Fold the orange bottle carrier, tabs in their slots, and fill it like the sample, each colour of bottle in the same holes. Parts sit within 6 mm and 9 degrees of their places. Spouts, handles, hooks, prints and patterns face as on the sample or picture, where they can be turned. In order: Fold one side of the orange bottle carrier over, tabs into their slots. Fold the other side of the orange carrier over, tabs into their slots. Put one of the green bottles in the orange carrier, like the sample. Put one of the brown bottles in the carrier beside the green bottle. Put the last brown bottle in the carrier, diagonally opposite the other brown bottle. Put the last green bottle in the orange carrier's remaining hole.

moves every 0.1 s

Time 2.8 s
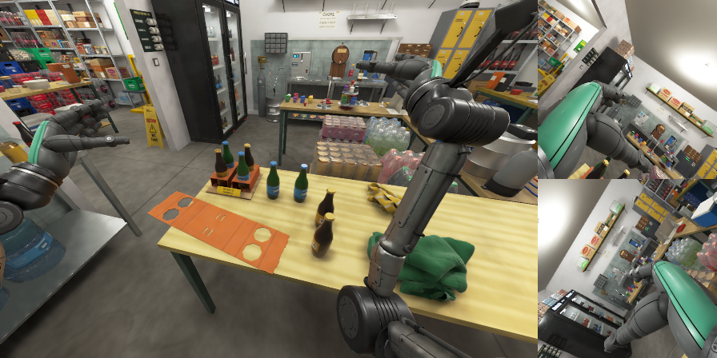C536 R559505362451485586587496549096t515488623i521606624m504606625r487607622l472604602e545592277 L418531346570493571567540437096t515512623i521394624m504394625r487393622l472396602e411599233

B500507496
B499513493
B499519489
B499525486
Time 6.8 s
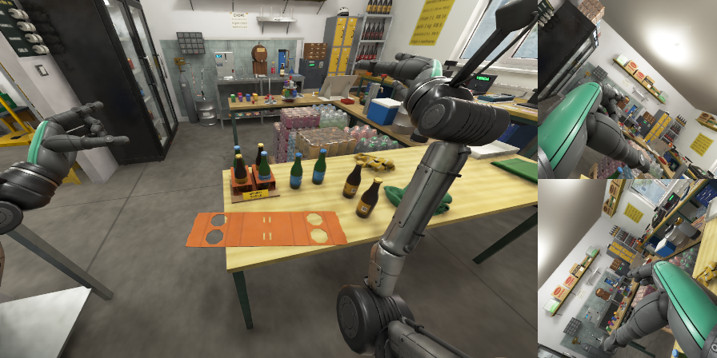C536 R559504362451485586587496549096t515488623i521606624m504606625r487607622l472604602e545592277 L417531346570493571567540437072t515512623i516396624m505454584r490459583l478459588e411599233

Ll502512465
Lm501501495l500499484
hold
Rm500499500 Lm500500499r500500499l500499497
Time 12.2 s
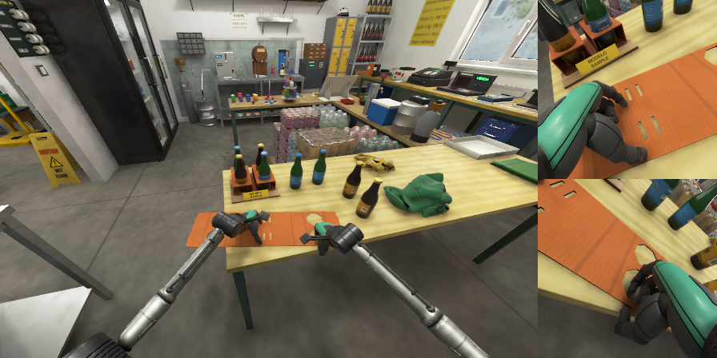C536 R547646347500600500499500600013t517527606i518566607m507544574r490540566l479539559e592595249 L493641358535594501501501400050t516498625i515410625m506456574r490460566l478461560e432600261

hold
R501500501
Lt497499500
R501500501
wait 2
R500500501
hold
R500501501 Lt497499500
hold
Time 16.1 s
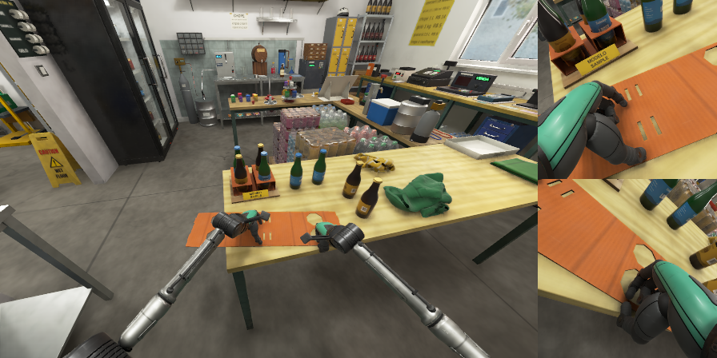C536 R547645347500600500500500600000t518535606i519556608m507544567r490540560l479541554e592595249 L493641358535594501501500400050t515498624i515410625m506456574r490460566l478461560e432600261

R498496500m500500497r500501497l500500498 Lt499498500
R498492500500500498500 Lt499498501
R496488500500500495500m500500497l500501498
R493483500500500492500 Lt500498501
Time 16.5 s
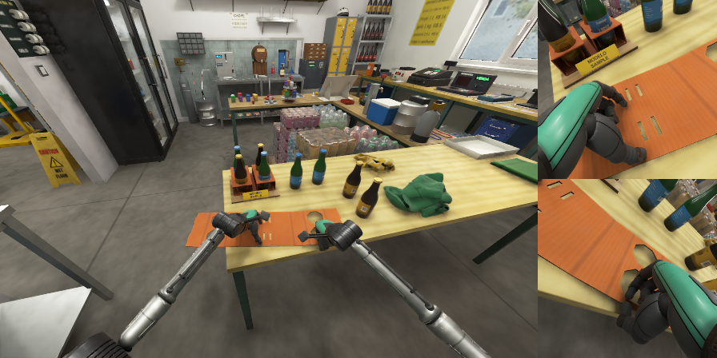C536 R547642347505600500500500600000t518535607i519556608m507544564r491541557l479541552e591595250 L493641358535594501501500400050t515498625i515410625m506456574r490460566l478461560e432600261

R490479501500499489500i504482487m500501498r499501499l500501499
R487477501500499487500e491499519
R484476501500499485500
R482479501500499485500r500502499 Lt501498500
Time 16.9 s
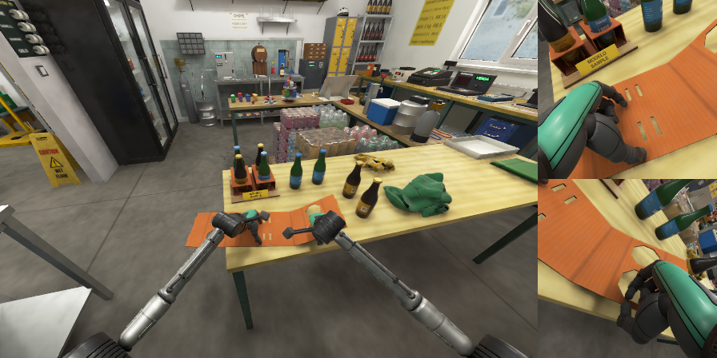C536 R543632347526597500500500600000t518535607i519556608m507545563r490542556l478542551e588595257 L493641358534594501501500400049t515498625i515410625m506456574r490460566l478461560e432600261

R482483501500500487500
R484488500500500489500 Lt501498500
R487490500500500490500
R494497501500499496500 Lt501498500
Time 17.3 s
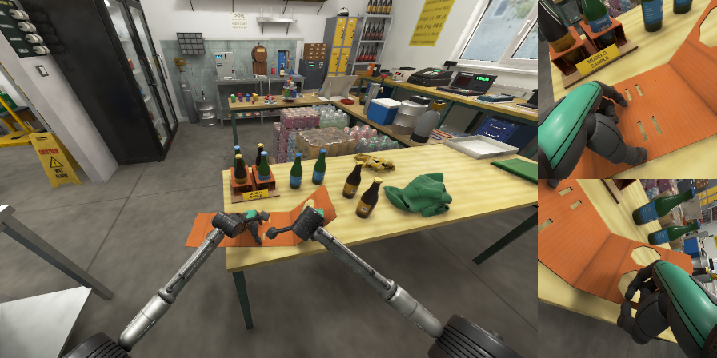C536 R539627347541591500500500600000t518535607i519556608m507545563r490543556l478542551e581595264 L493641358535594501500500400050t516498624i515410625m506456574r490460566l478461560e432600261

R506508501499499506500
R514516500499500513500 Lt501497500
R517520500500500516500
R512516501500500513500
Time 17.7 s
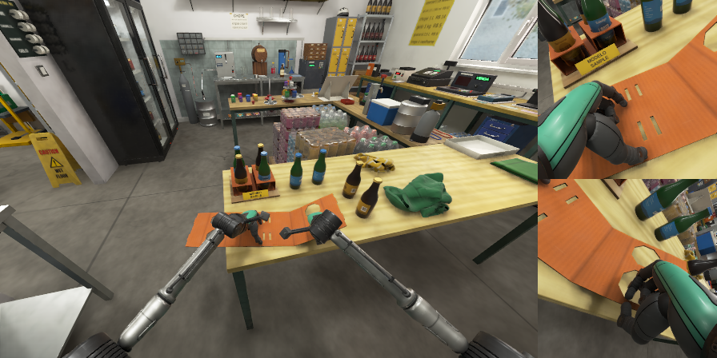C536 R544634347524597500500500600000t518535607i519555608m507545563r490543556l478542551e586595258 L493641358534594501500500400049t517498624i515410625m506456574r490460566l478461560e431600261

R505507501
hold
Lt499497501
hold
Rt501510494i502490494
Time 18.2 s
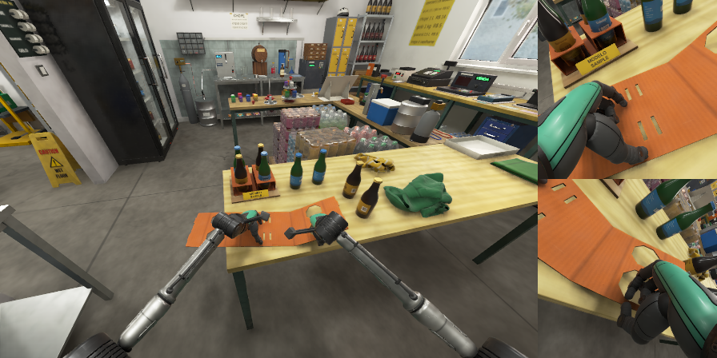C536 R545634347521598500500500600000t518535607i519555608m507545563r490543556l478542551e588595256 L493641358535594501501501400049t518497624i515410625m506456574r490460566l478461560e432600261

Rt499500500i500499500
Rt499499500i499501500
Rt500498500i499502500
Rt500497500i499503500
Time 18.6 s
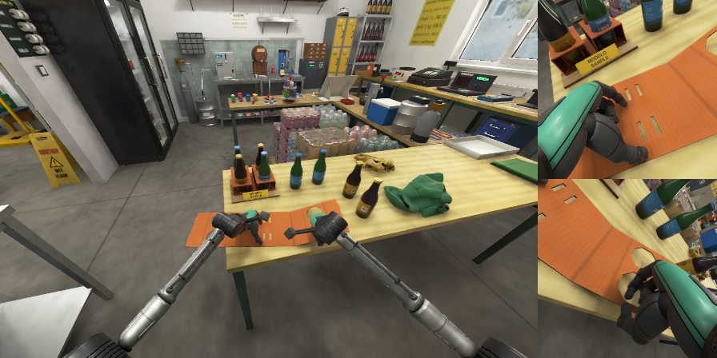C536 R545634347521598500500500600001t518534607i519556608m507545563r490543556l478542551e588595256 L493641358535594501501500400049t518497625i515410625m506456574r490460566l478461560e432600260

Rt500493500i499508500m500499505r500499502l500500502
Rt499489500i498513500m500498507r500498506l501498505
Rt499486501i498516500m500498507r500499504l500499503 Lt498497500
Rt498489501i498513499m499500506r500497504l501498505
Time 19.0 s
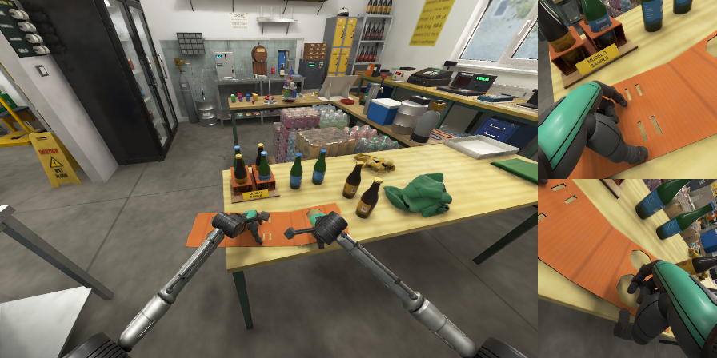C536 R545634347521598500500500600018t517523607i517570608m507543569r490541560l478540555e588595256 L493641358535594501501501400049t517497625i515410625m506456574r490460566l478461560e432600261

Rt498494500r500498504
Rm500501503
Rt500499499l500500502
Rm500500501r500501502
hold
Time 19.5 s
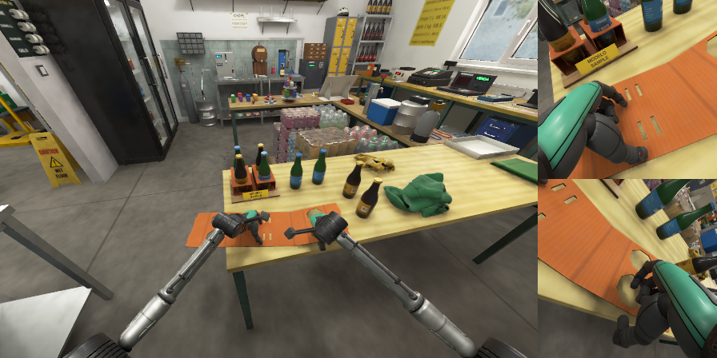C536 R545634347521598500500500600028t516517607i516577607m506544574r490540565l479539559e588595256 L493641358535594501501500400049t517497624i515410625m506456574r490460566l478461560e432600261

R500495500500501501500
R499486499501504503500
R500484497502511507500
R503490494503519511500
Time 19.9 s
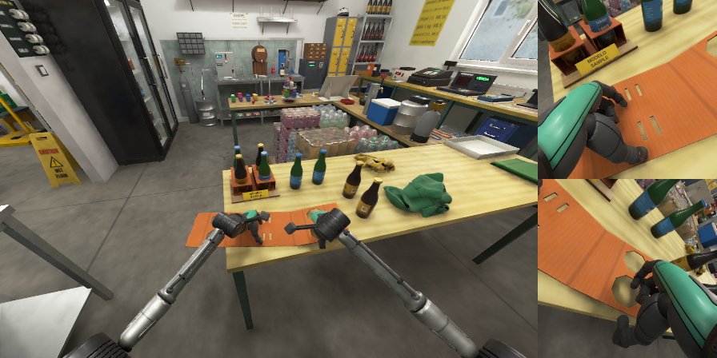C536 R544630346516599500507499600028t516517607i516577607m506544574r490540566l479539559e588596255 L493641358535594501501500400049t517498624i515410625m506456574r490460566l478461560e432600260

R506497492504525515500 Lt498497500
R508499491505528517500e493509480
R508499490505528517500
R507499490504528516500 Lt497498500
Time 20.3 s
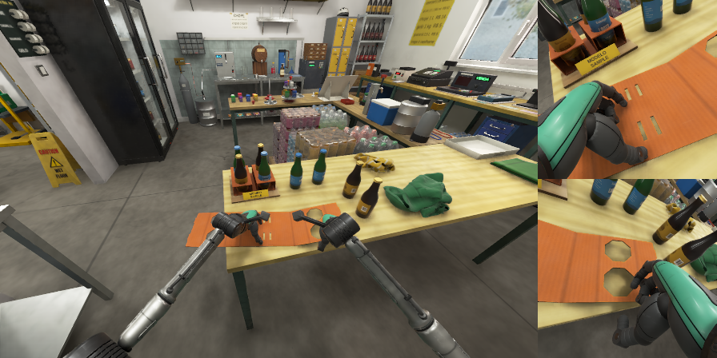C536 R546629342492600506546499589028t516517607i516577607m506544574r490540566l479539559e585600247 L493641358535594501501500400049t517497624i515410625m506456574r490460566l478461560e432600261

R507499490504529517500
R507500489505529517500
R506502490505528516500
R505503493504528517500
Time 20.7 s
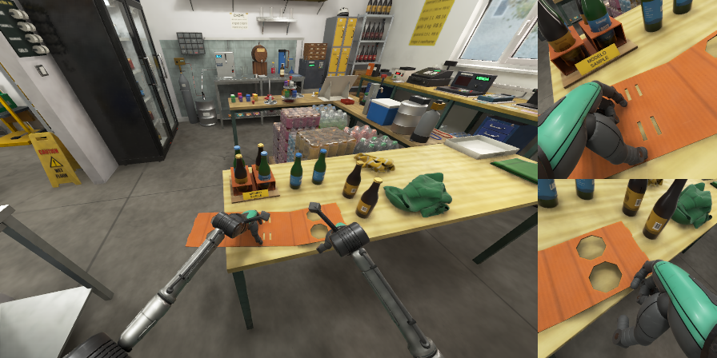C536 R548628338472594521578509562028t516517607i516577607m506544574r490540566l479539559e576604237 L493641358535594501501501400050t517498624i515410625m506456574r490460566l478461560e432600260

R503507496504528517500e476506484
R501511500505529517500e483504490 Lt498497501
R501513502505528516500e496501497
R501514503504526516500e501500499
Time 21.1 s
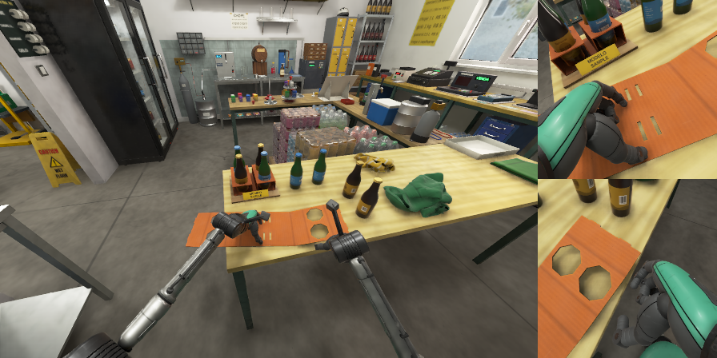C536 R549632338462583541592528527028t516517607i516577607m506544574r490540566l479539559e570606232 L493641358535594501501501400049t517497625i515410625m506456574r490460566l478461560e432600261

R500512503504524514500e502499501
R499511502503521512500e499500500
R500507502502515509500e499500500
R500503501
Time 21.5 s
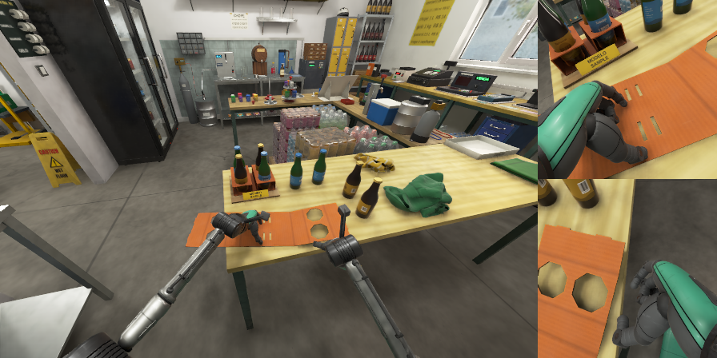C536 R549636340463573557589545501028t516517607i516577607m506544574r490540566l479539559e570606232 L493641358535594501501500400049t517497625i515410625m506456574r490460566l478461560e432600261

hold
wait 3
Lt497497500
R500499501
hold
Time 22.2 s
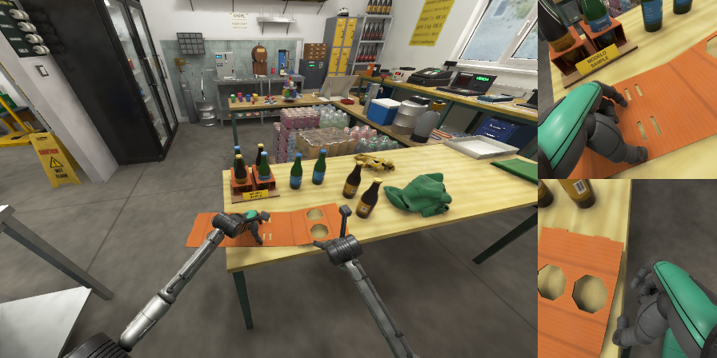C536 R549636340463573557589545500028t516517607i516577607m506544574r490540566l479539559e570606232 L493641358535594501501500400049t517497625i515410625m506456574r490460566l478461560e432600261

R500500501
hold
R500500503t500502500i500497500
R502500512t501505500i501495501
R504501522500500501500 Lt498498499
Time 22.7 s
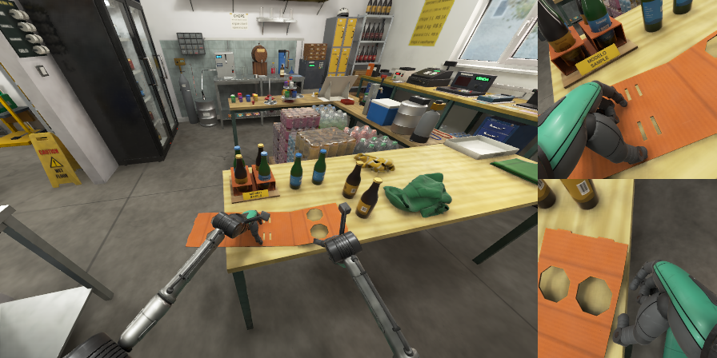C536 R549636343463573557589545500024t516520607i517573608m506544574r490540566l479539559e569606234 L493641358535594501501501400049t517497625i515410625m506456574r490460566l478461560e432600261

R504501524t501504500i501495500
R502500520501500500500i500495500
R500495512503501497500t500502500i500495500
R497490504505502494500i500495500
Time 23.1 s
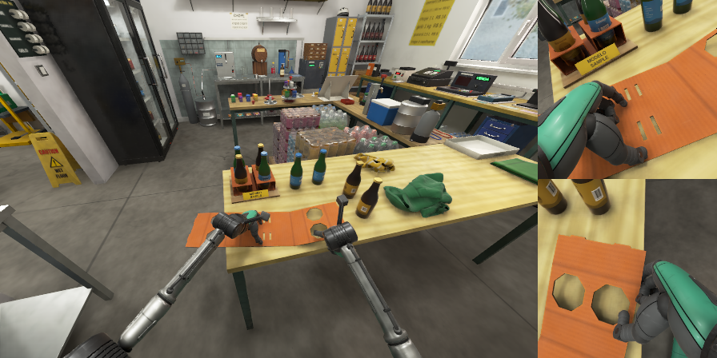C536 R550635350465572559590543501017t517523607i517568608m506543574r490540566l479539559e568606241 L493642358535594501501500400049t517497624i515410625m506456574r490460566l478461560e432600260

R495487501507503492500t500503500i500497500e501500500 Lt497497501
R494488501508504492500t500504500i500500499e506499501
R493488501509504492500t501504500e504500501
R493488501509503492500t501504500
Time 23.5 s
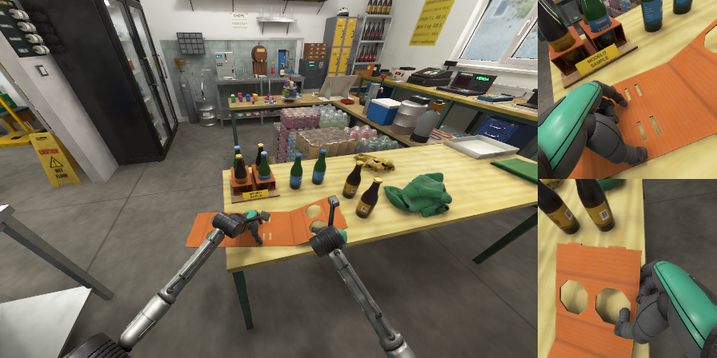C536 R548629351477568570595532500013t517527607i517567608m506543574r490540566l479539559e569605241 L493641358535594501501501400049t517497624i515410625m506456574r490460566l478461560e432600260

R492488500509503492500t501503500
R491488500510503493500t500503499e501499501
R491489500510502494500t500503499e503499502 Lt498497500
R492491501509502494500e500500501
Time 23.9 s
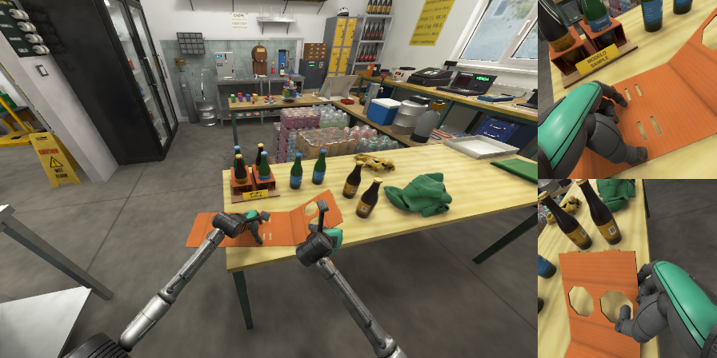C536 R545624351485560578597523501010t518531606i517568608m506543574r490540566l479539559e569605241 L493641358535594501501501400049t517497624i515410625m506456574r490460566l478461560e432600260

R493493501508502495500t500502500
R493494501506501496500
R495497500504500497500
R498499501501500499500t500501500
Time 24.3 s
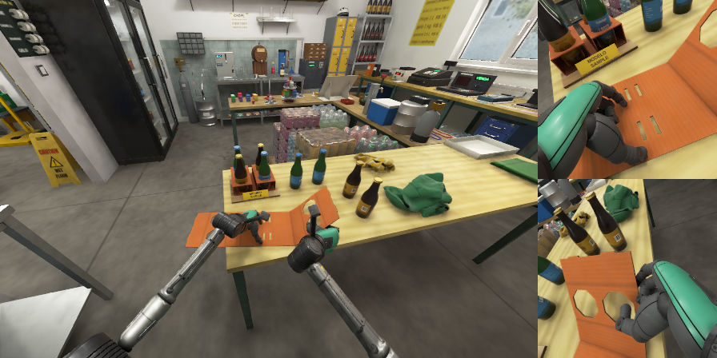C536 R542621351490553584599516501008t518532606i517568608m506543574r490540566l479539559e568606241 L493641358535594501501500400049t517497624i515410625m506456574r490460566l478461560e432600260

R500500501t500499499i500498499
Rt500505497i501492497m500500498r500500498l500500498
Rt501512494i503485493m500500497r500500497
Rt502516492i503483491m500500497r500500497l501500497
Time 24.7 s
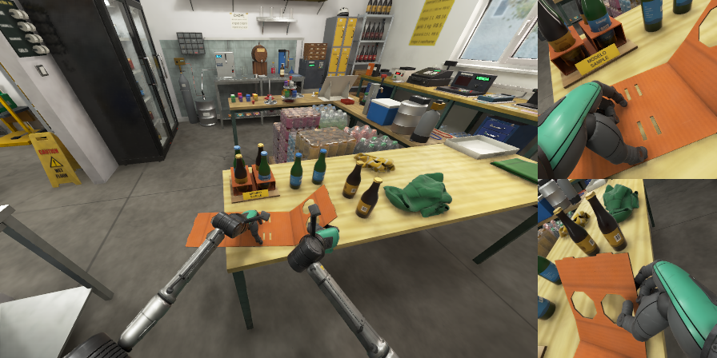C536 R542621351490554584599517501000t518540602i519559604m506543571r490540563l478539558e567606241 L493641358535594501501500400049t517497624i515410625m506456574r490460566l478461560e432600260

Ri502489494m500500497r500500497
R500500500t501512495i502488495m500500497r500500497l501501498 Lt498497501
Rt501511495m500500497r500500497l501500498
Rt501511494i503486493m500500497r500500497l500500498
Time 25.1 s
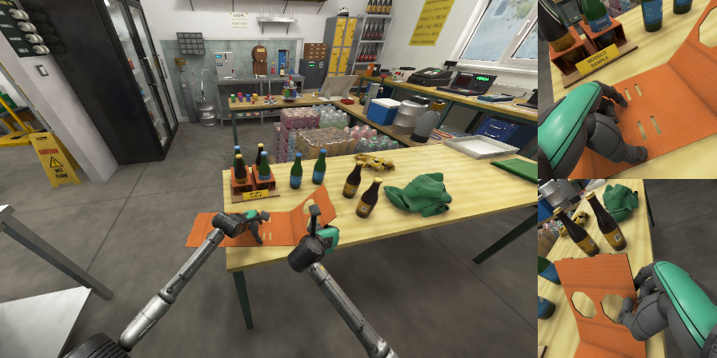C536 R542621351490554584599517501000t519542603i519558606m506543568r490540560l479540555e568606241 L493641358535594501501501400049t517497625i515410625m506456574r490460566l478461560e432600261

Rt500513492i503484491m500500497l500500498
Rt501514492i504483491m500500497r500501497l500500498
hold
Ri504483489m500501498l500501498
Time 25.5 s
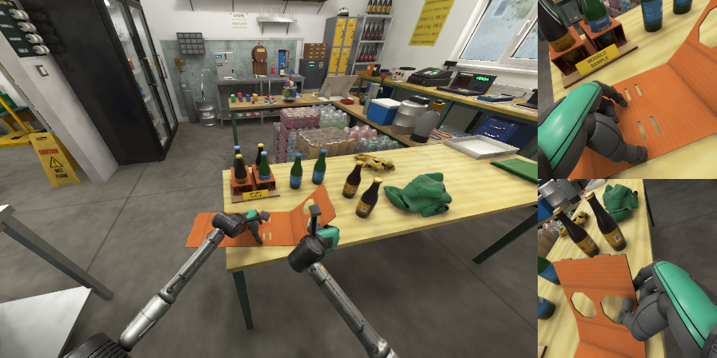C536 R542621351490554584599517501000t519542604i518558607m506544564r491541557l479540552e568606241 L493641358535594501501501400049t517497625i515410625m506456574r490460566l478461560e432600261

R497500502501500495500 Lt498498500
R494498502502500488500t501515491r499501499
R491497502503500482500
R489497502504499478500
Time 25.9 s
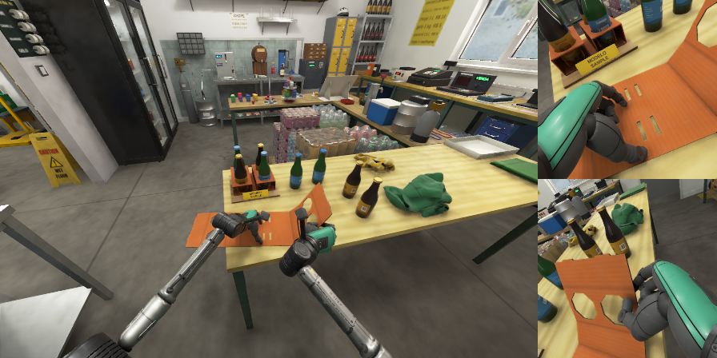C536 R541620351498552585600502501000t519542604i518558607m506544563r490542556l478541551e566606243 L493641358535594501501501400049t517497625i515410625m506456574r490460566l478461560e432600261

R485497502503498476500m500501499r500502499l500501500
R482498502501496475500e495498516 Lt498498499
R480500502499495475500
R480501502499495475500
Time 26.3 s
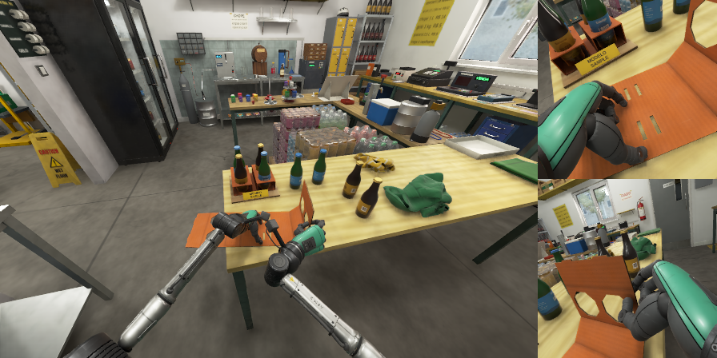C536 R533619351513549586593463506000t519542604i519557607m506545562r490543556l478542551e564605248 L493641358535594501501501400049t517497624i515410625m506456574r490460566l478461560e432600261

R480504502498493476500
R482506502498491476500 Lt498499501
R483508502497489477500
R484509502496489478500 Lt497498501
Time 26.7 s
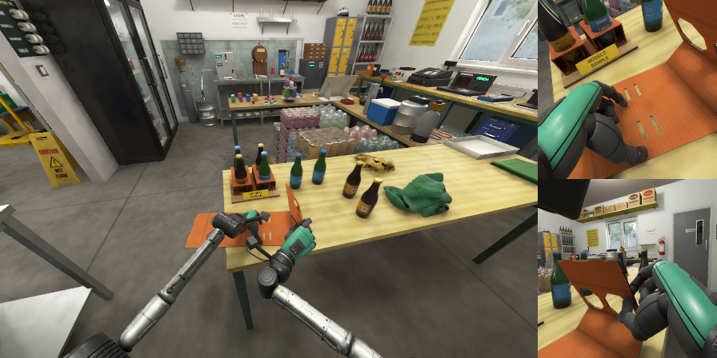C536 R526621351518546587574435519000t519542605i519557607m506545562r490543556l478542551e564604252 L493641358535594501501501400049t518497624i515410625m506456574r490460566l478461560e432600261

R485511502496488478500
R487513502495486479500
R489515502494485481500 Lt497499500
R490516502494485482500
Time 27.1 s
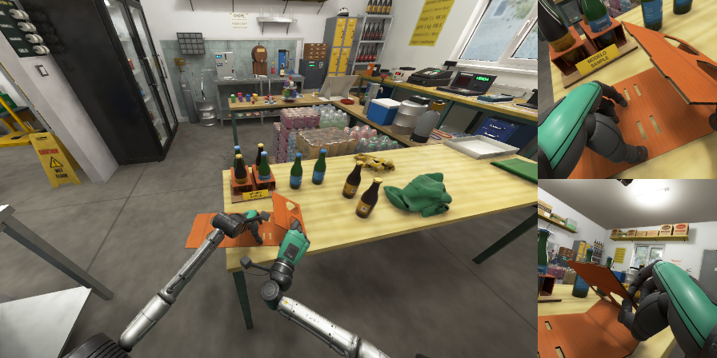C536 R521626351516547587550420534000t519541605i519557606m506545562r490543556l478542551e568603253 L493641358535594501501501400049t517497625i515410625m506456574r490460566l478461560e432600261

R492518502495486483500
R495519501495488485500t500516489
R497518501496490488500e512495506
R497515501497492490500
